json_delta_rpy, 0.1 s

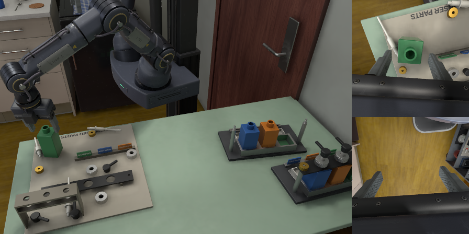R 252 -279 305, 0 0 -100, 0 100 0, 110. L 534 330 129, -10 -17 -98, -87 50 0, 70. Base. Camera 510 1196 775, -37 -69 -62, -88 47 1

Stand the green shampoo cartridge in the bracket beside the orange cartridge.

{"left": {"position": {"x": -0.7, "y": -0.7, "z": -6.2}}}
